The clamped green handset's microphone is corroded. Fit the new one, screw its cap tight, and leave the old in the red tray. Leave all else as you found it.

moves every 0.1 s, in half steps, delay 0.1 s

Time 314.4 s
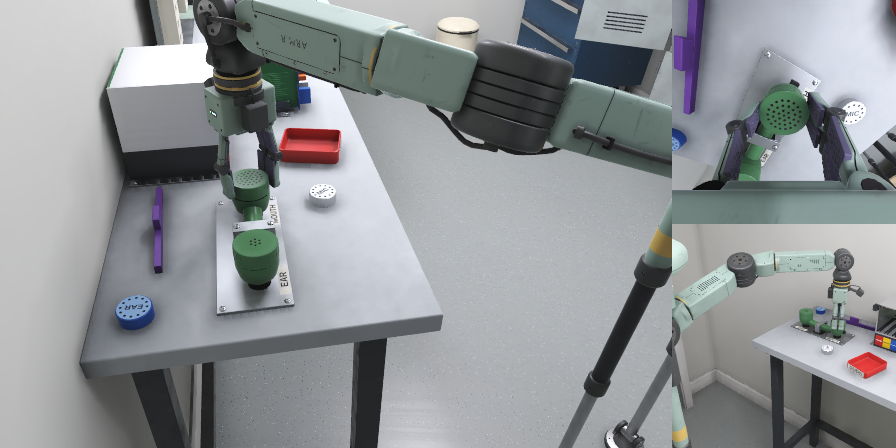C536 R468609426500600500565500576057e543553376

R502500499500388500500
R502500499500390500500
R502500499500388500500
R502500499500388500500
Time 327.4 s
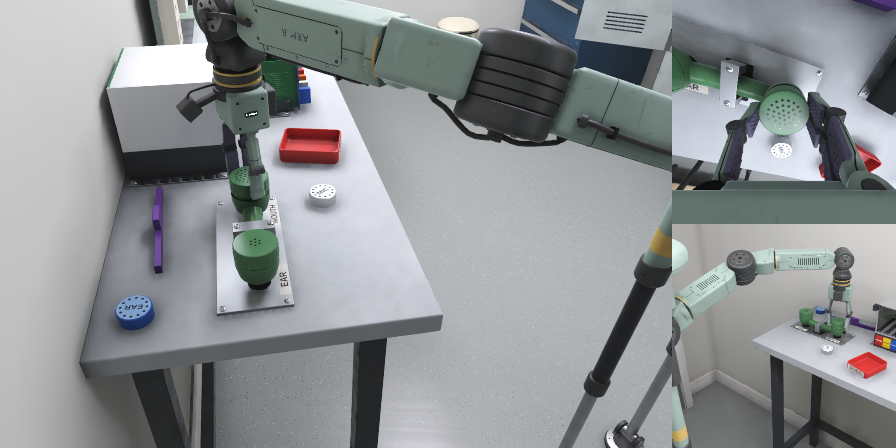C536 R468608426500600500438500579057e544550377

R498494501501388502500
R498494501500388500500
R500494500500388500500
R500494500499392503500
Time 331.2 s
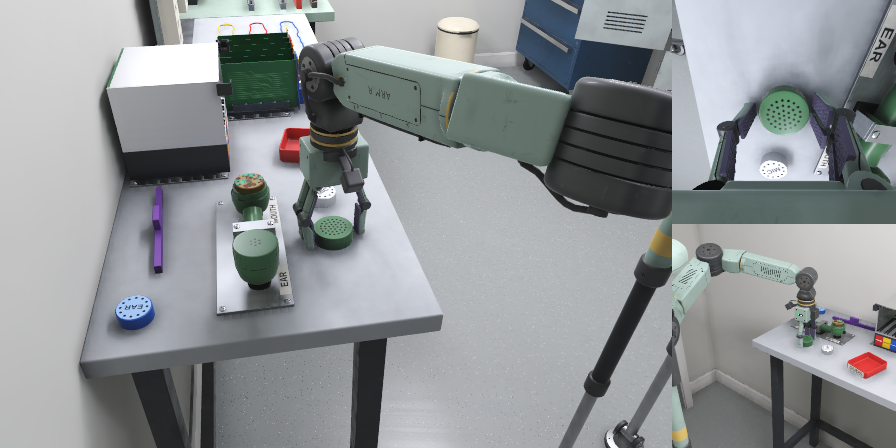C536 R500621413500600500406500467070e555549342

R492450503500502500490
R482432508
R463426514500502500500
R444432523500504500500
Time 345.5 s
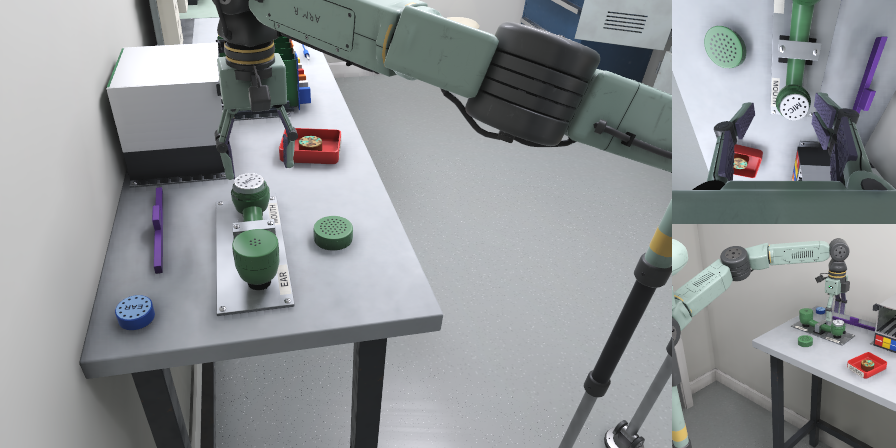C536 R479599422499600500403499476074e548546363

R587522463501502497500e533494409
R582534467e525516418
R573546472501502497500e520528428
R554550478
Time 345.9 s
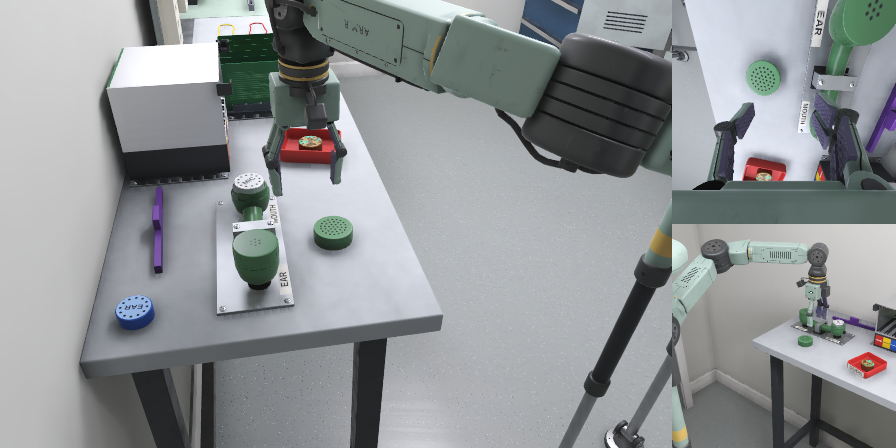C536 R494604415499600500403499477074e555547345

R528546489499502498500
R511532496
R504514499
hold
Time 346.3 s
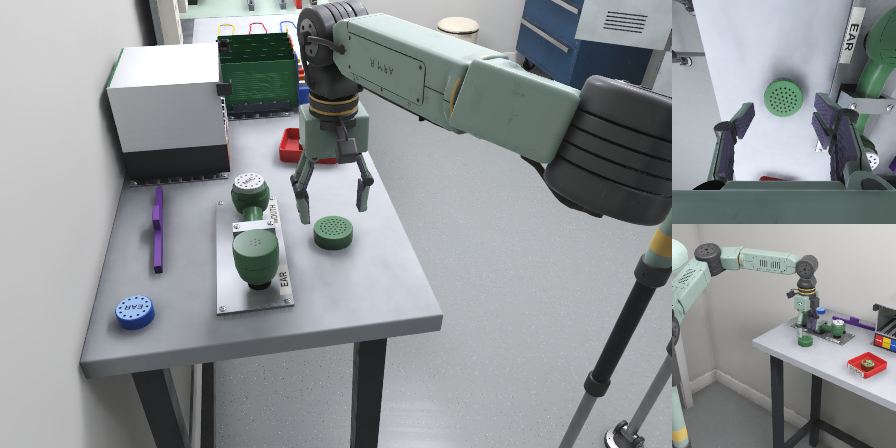C536 R500612413500600500402500478074e556550342

R500500500
hold
R500514500
R500534500
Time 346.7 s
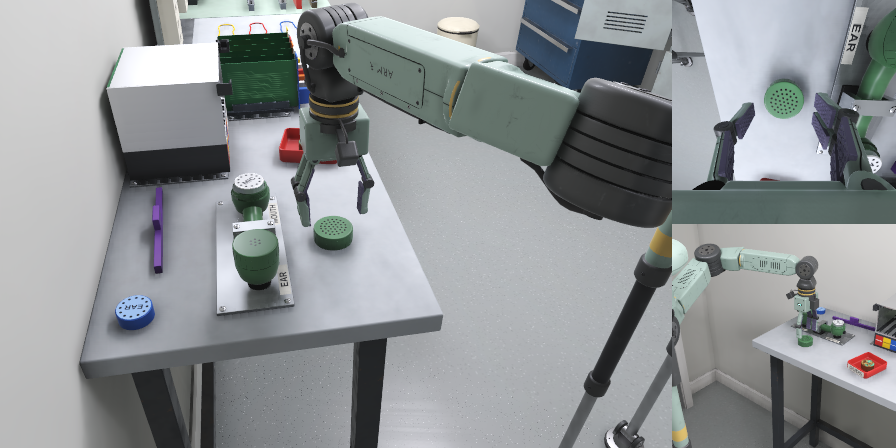C536 R500613413500600500402500478074e555550341

R500546500
R500546500
R500532500
hold
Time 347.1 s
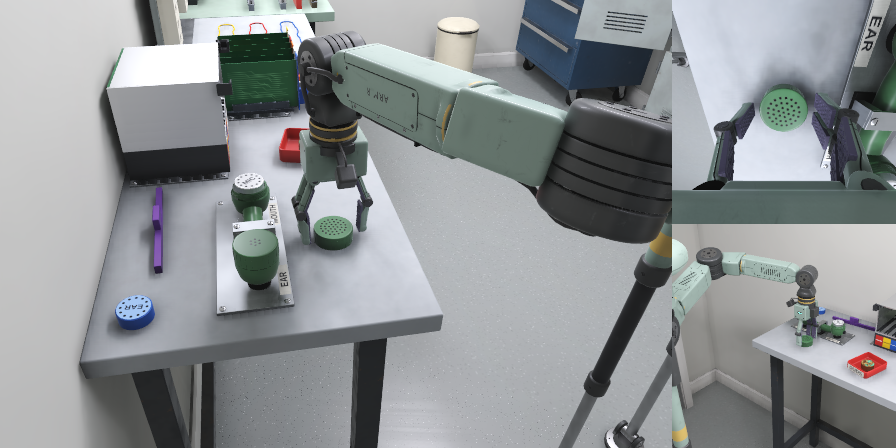C536 R500622413500600500402500478074e554554341

hold
hold
R500500500500500500460
R500500500500500500460
R500500500500500500460
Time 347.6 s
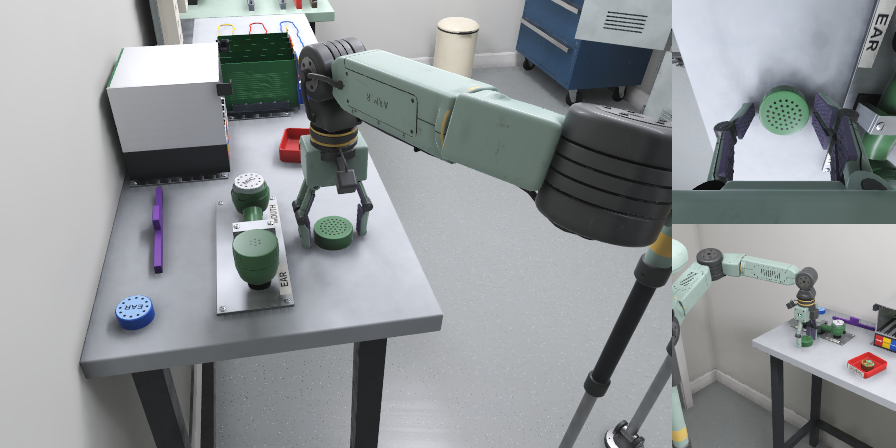C536 R500622413500600500402500478069e554554341

R500500500500500500460
R500500500500500500460
R500500500500500500490
R500500500500500500490
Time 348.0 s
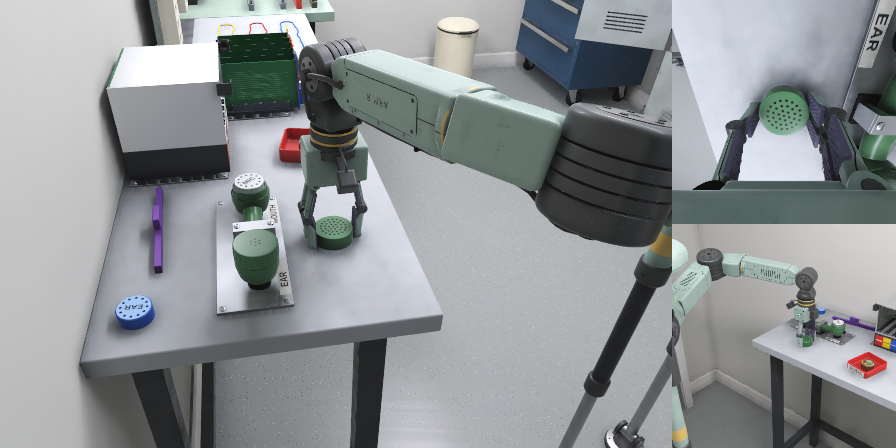C536 R500622413500600500402500478057e554554341

R500500500500500500490
hold
hold
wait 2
R498480501500498500500
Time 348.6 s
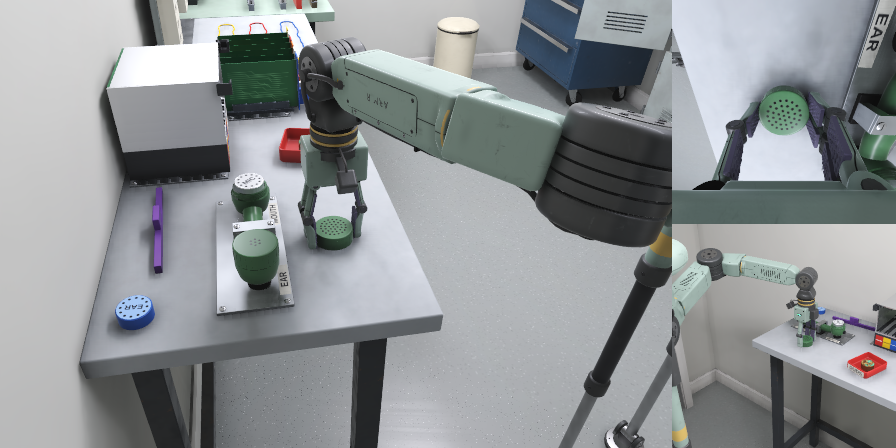C536 R500622413500600500402500478057e554554341

R494456502500496500500
R480432509500492500500
R461420517500486500500
R439422525500482500500
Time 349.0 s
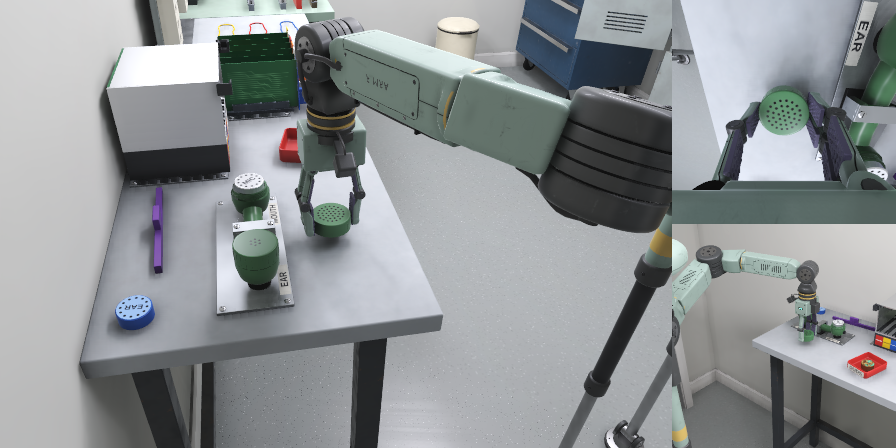C536 R497612414500600500404500473057e554549345

R423438530500482500500
R411452536500482500500
R408464539498482501500
R416486534499482503500
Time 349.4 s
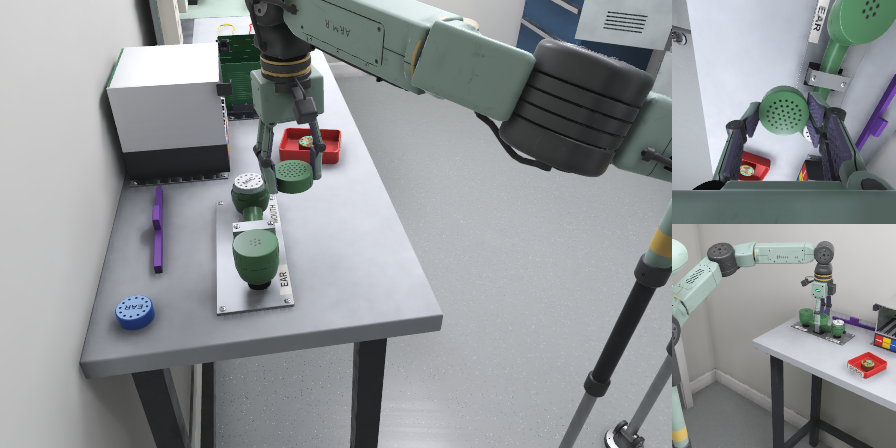C536 R481599421501600501408501461057e547548365

R433508526499484503500
R458530514499486503500
R480540509499492503500
R494538500499496503500
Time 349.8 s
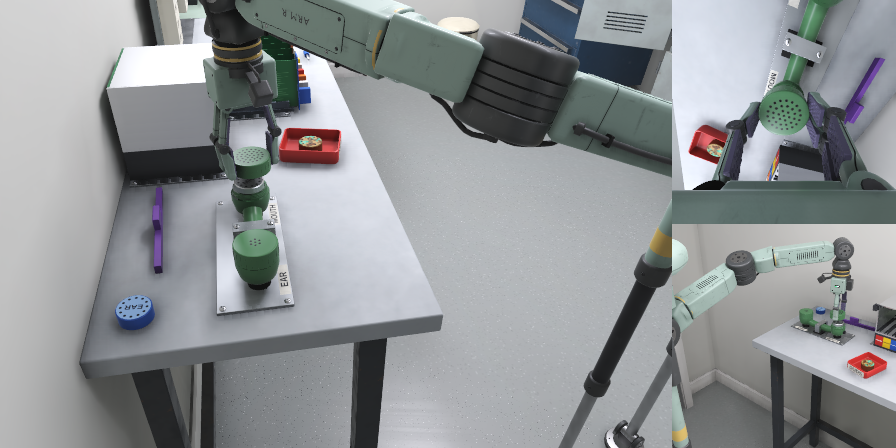C536 R469601426501600500413501451057e543553377

R498526501501498502500
R500514500
R500506500
hold
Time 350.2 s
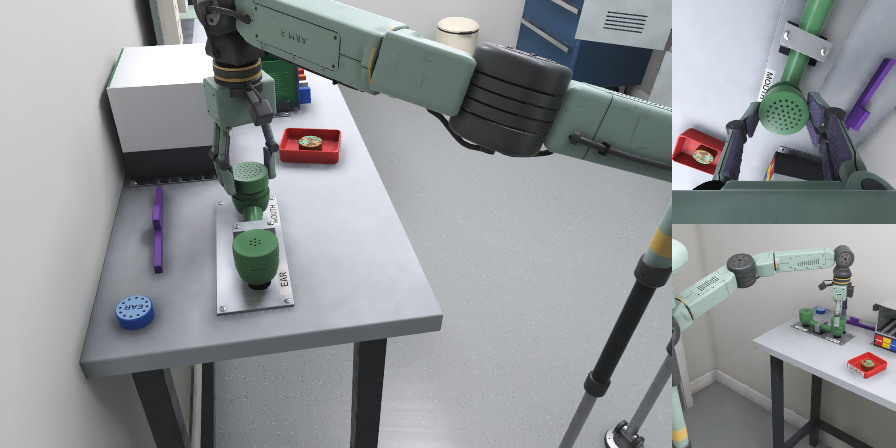C536 R468606426500600500414500450057e543554375

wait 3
R500502500
R500504500
R500506500
R500508500
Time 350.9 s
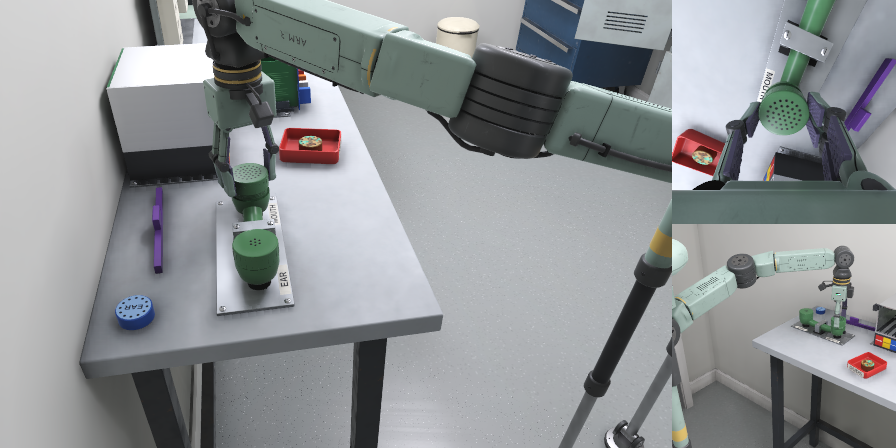C536 R468607426500600500413500450057e543555375

R500508500
hold
hold
R500502500500546500500
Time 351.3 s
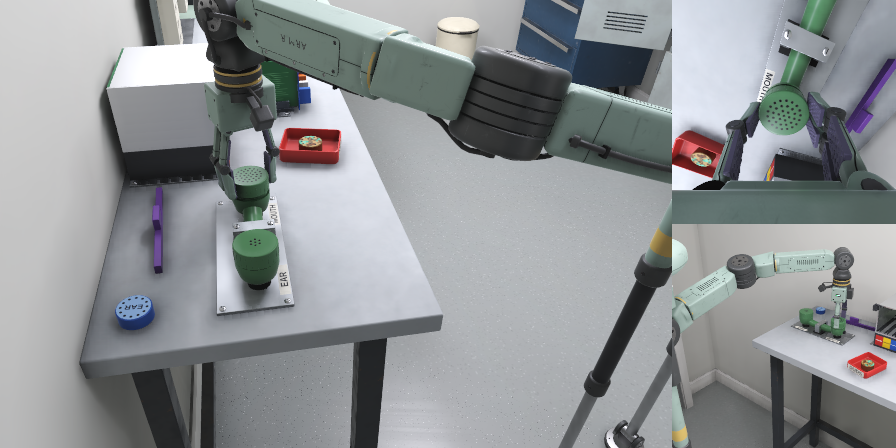C536 R468607426500600500413500450057e543555375

R500502500500590500500
R500502500500608500500
R500502500500610500500
R500502500500610500500
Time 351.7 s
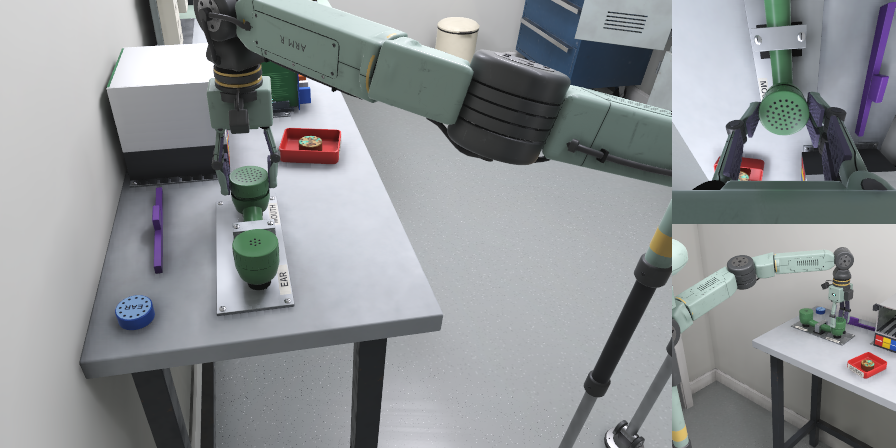C536 R468608426500600500400500509057e542556374

R500502500500610500500
R500502500500610500500
R500502500500610500500
R500502500500612500500
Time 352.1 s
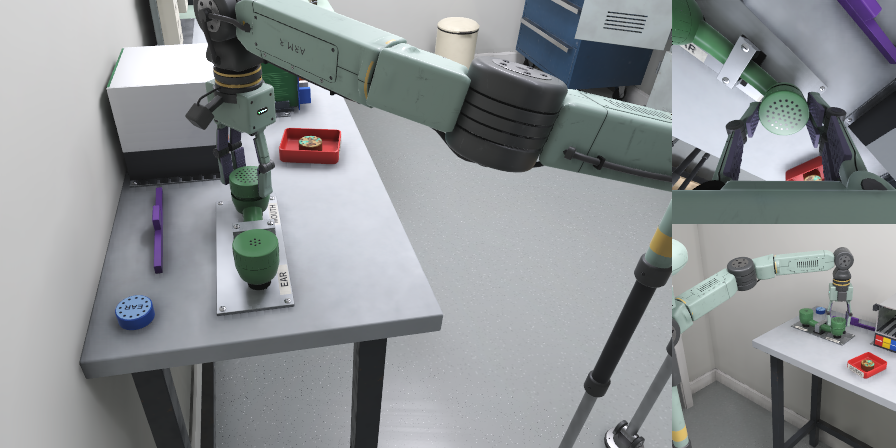C536 R468608426500600500437500578057e542558374

R500502500500610500500
R500502500498608501500
R500502500498608501500
R500502500500610500500
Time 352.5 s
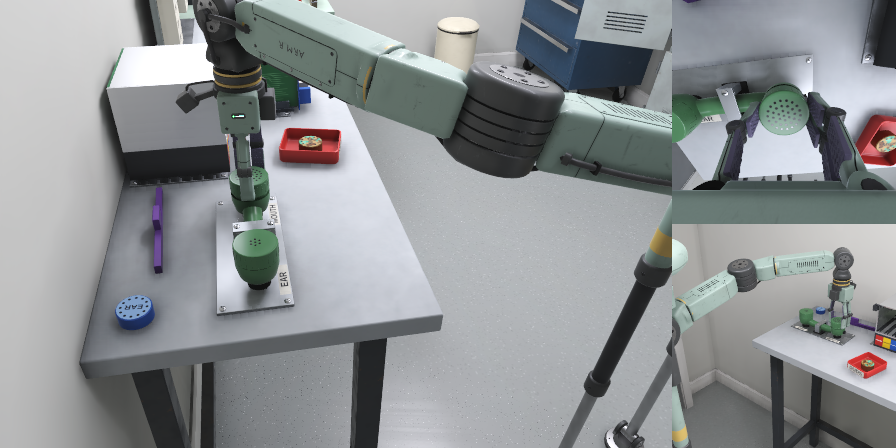C536 R468608426500600500523500597057e542559374

R500502500498612501500
R500502500498610501500
R500502500498608501500
R500502500498610501500
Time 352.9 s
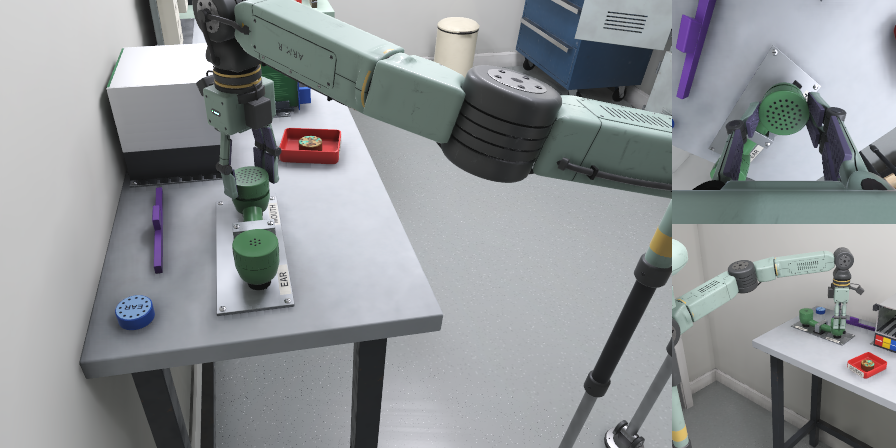C536 R468608426500600500581500558057e541560374

R500502500501608502500
R500502500501610502500
R500502500498610501500
R500502500499610503500
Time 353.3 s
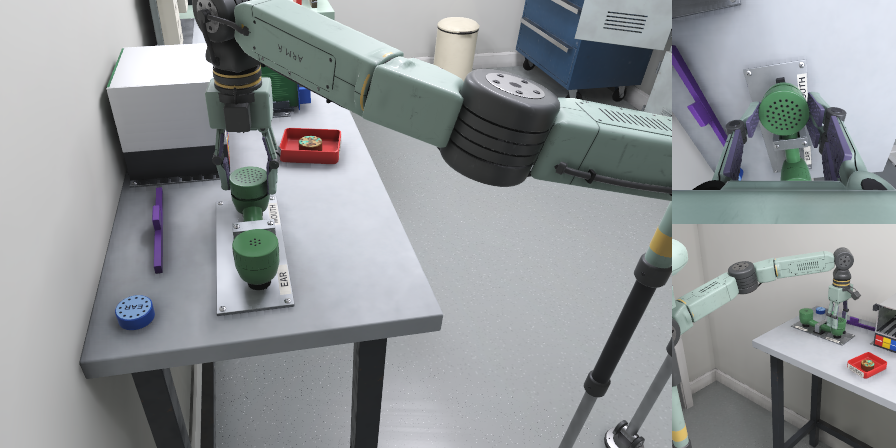C536 R468608426500600500596500472057e541561375

R500500500501610502500
R500500500501610502500
R500500500501610502500
R500500500500610500500
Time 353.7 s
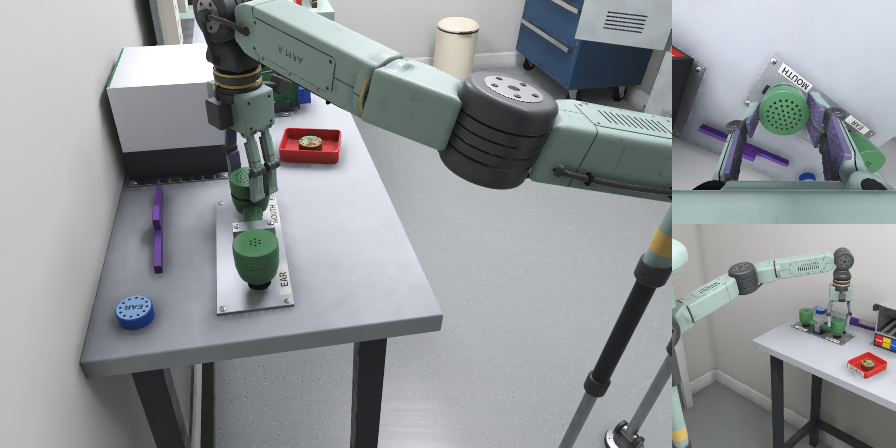C536 R468608426500600500555500416057e541562374

R500500500500610500500
R500500500500610500500
R500500500500600500510
R500500500500564500509
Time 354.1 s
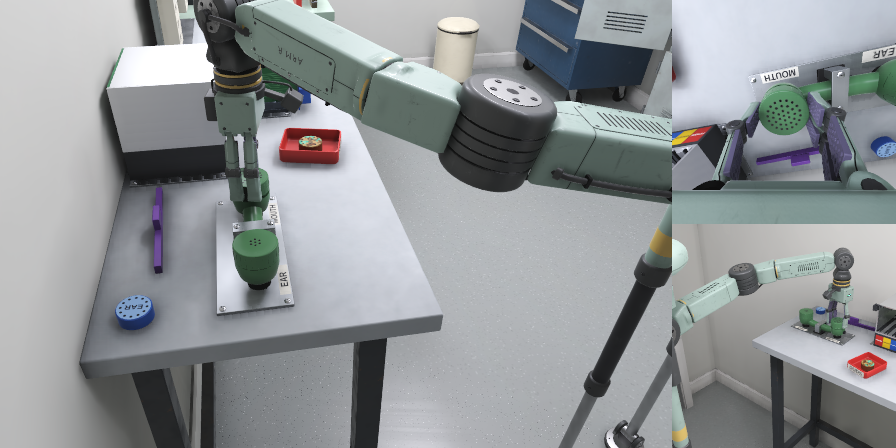C536 R468608426500600500478500403057e541563374

R500500500500526500500
hold
hold
hold
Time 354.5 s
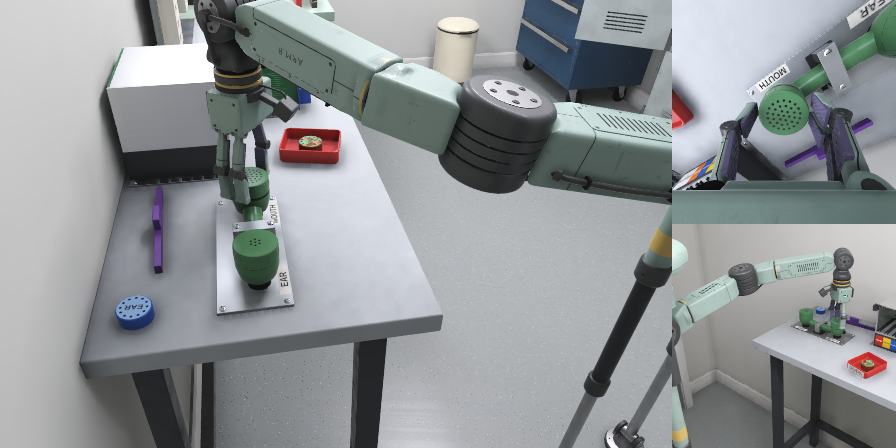C536 R468608426500600500459500409066e541563374

hold
R500500500500454500500
R500500500500408500500
R498500501500390500500
R498500501500390500500
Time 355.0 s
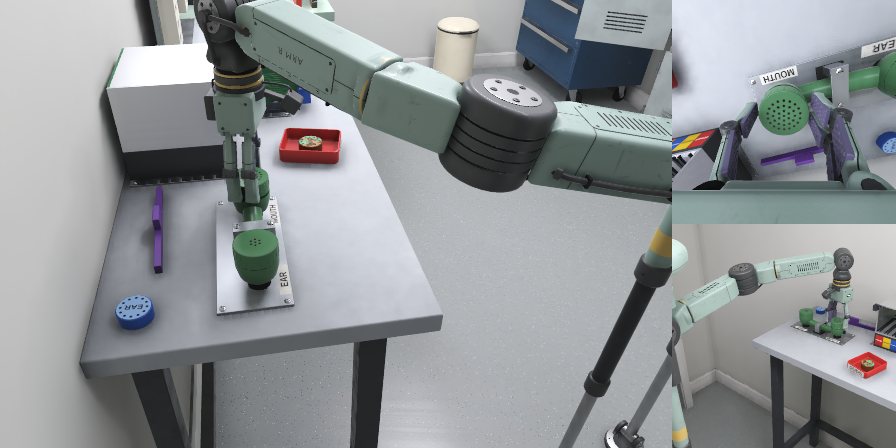C536 R468608426500600500510500401066e541562374

R500500500500386500500
R500498500500388500500
R500498500501386502500
R500500500501386502500
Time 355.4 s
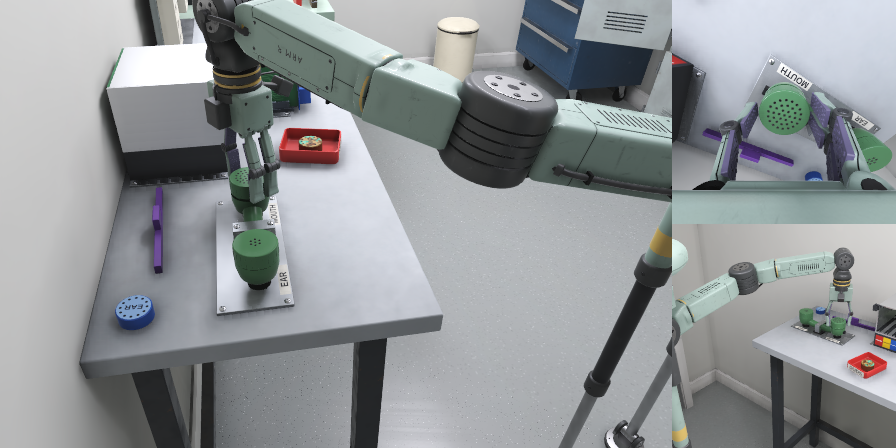C536 R468608426500600500581500442066e541561374

R499500498500388500500
R500500500502386499500
R500500500500388500500
R500500500500386500500
